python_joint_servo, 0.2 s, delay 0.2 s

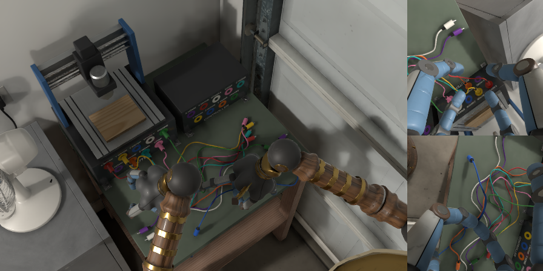R joints 76 39 -90 124 47 -92 68, 599 -213 973, 29 28 -91, 85 -51 12, 0, tips 0 -7 163, 120 0 176, 0 9 163, -129 0 171. L joints 7 36 -52 100 -1 -113 -35, 724 15 1011, 44 25 -86, -29 95 13, 61, tips 0 40 179, 41 0 179, 0 -40 179, -41 0 179. Torso joints 451. Base. Camera 158 167 2301, 42 -27 -87, -58 -81 -3
right.servo_j([1.323, 0.682, -1.577, 2.170, 0.816, -1.600, 1.187])
right.gripper.move(0.000)
right.move_thumb(0.000, -0.007, 0.163)
right.move_index(0.120, 0.000, 0.176)
right.move_middle(0.000, 0.009, 0.163)
right.move_ring(-0.129, 0.000, 0.171)
left.servo_j([0.130, 0.628, -0.906, 1.745, -0.022, -1.970, -0.603])
left.gripper.move(0.061)
left.move_thumb(0.000, 0.040, 0.179)
left.move_index(0.041, 0.000, 0.179)
left.move_middle(0.000, -0.040, 0.179)
left.move_ring(-0.041, 0.000, 0.179)
torso.move(0.451)
base.move(0.000, 0.000, 0.000)

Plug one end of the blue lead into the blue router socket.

right.servo_j([1.466, 0.599, -1.531, 2.207, 0.876, -1.479, 1.050])
right.move_thumb(0.000, 0.001, 0.157)
right.move_index(0.118, 0.000, 0.177)
right.move_middle(0.000, -0.004, 0.153)
left.servo_j([0.130, 0.628, -0.905, 1.745, -0.022, -1.969, -0.603])
left.move_thumb(0.000, 0.041, 0.179)
left.move_middle(0.000, -0.041, 0.179)
